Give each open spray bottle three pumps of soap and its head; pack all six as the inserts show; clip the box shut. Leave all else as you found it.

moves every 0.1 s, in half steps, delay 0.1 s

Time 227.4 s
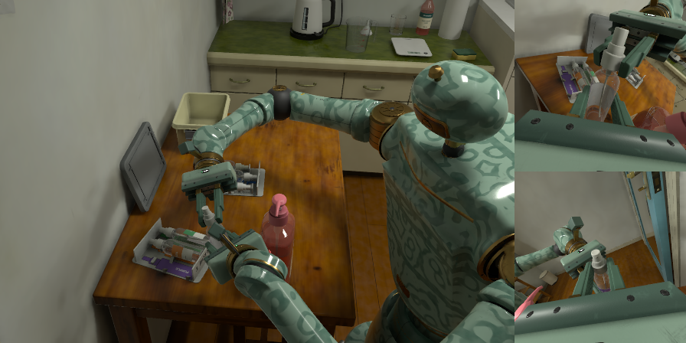C537 R480661416510522403405531497024e519654528 L482679421459544580582479553036e554673327

hold
R504502499501500502514
hold
hold
hold
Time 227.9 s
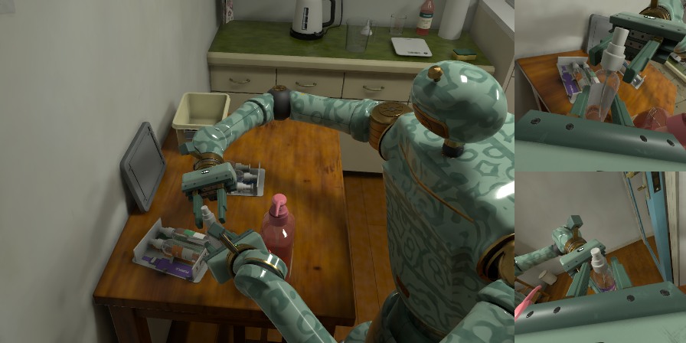C537 R480662416510522403405530497038e519654528 L482679421459543580582479553036e554673327

R500498500502498499500
R500498500510496500500
R502498499523490501500
R502496499538480502500
R503498500551470506500
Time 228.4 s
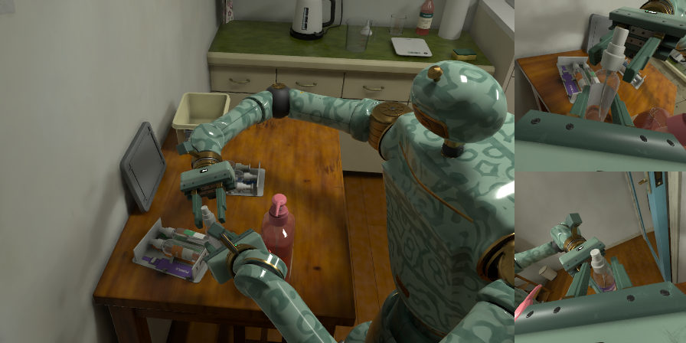C537 R480662416513529405405531496038e517650526 L482679421459544580582479553036e554673327

R501500502556462509500
R502500503558454512500
R505500504556446519500
R505500504550436526500
R503500505540426532500
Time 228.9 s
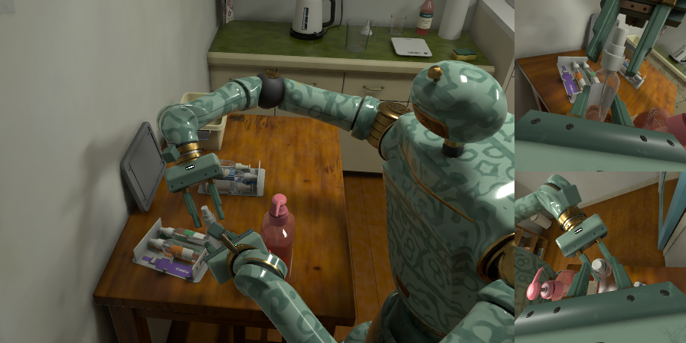C537 R480662417536571439407527476038e509631504 L482679421459544580582479553036e554673327

R502498503532416538500
R502498503516410540500 L503498500
R501498502504412536500
R500500503497432527500
R500500500496454515500
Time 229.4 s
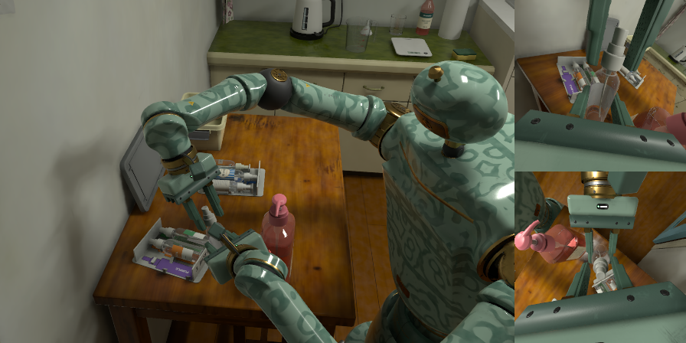C537 R480662418533593487444509418038e511618478 L482679421459544580582479553036e554673327

R501500502497478507500
hold
hold
R502498499500500500482
R502502499
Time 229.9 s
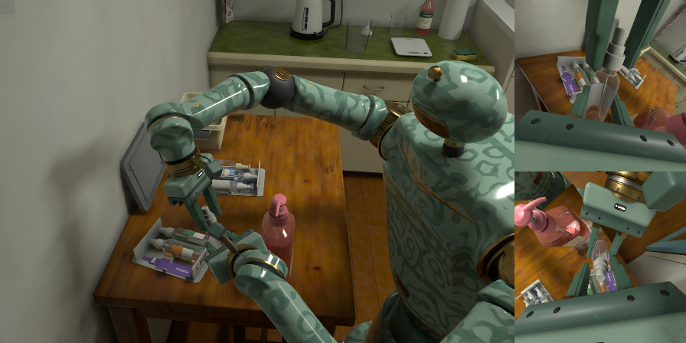C537 R480662418531595490456505411038e512617478 L482679421459544580582479553036e554673327

R503504500500504500500
R501504502506520498500
R501502502514544495500
R503502500523572491496
R503502500530592491500
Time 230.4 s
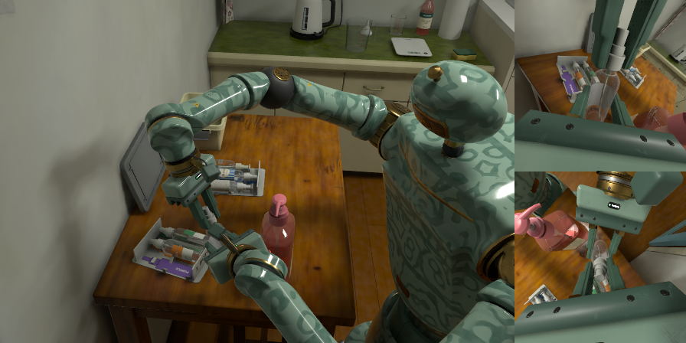C537 R480663418531595490443510418024e511617478 L482679421459544580582479553036e554673327

R503502500533602488500e502494499
R502502499535606487500
R500502500535606487500
R503502500535606490500
R503504500535604490500
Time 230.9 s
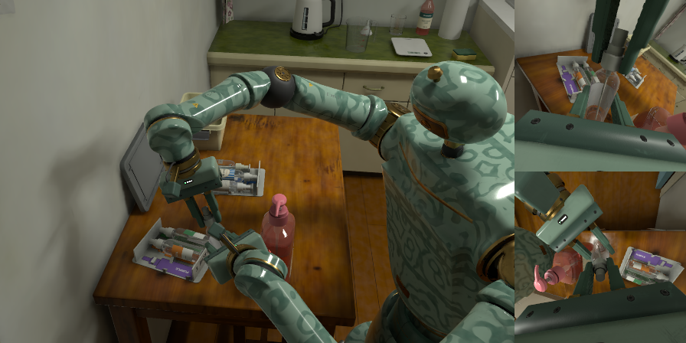C537 R480663418532594490405532497024e512616477 L482679421459544580582479553036e553673327

R503504500535606490500
R502504499536606489500
R503502500536606489500
R503502500535606490500
R503504500535604490500
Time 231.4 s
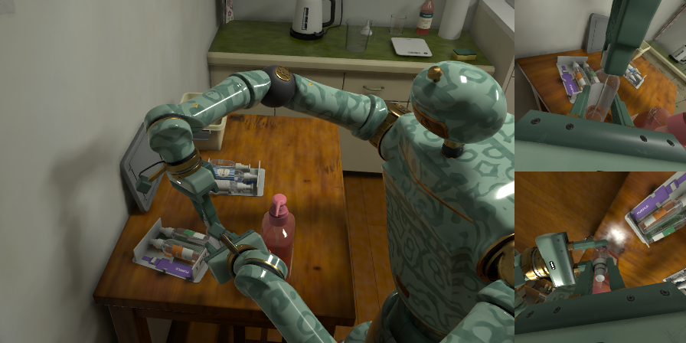C537 R480663418531594490457524587024e512616477 L483679421459543580582480553036e554673326

R501504502536604489500e504492495 Le500500500
R502504499536606489500
R503502500536606489500
R503502500536604489500
R503504500536604489500
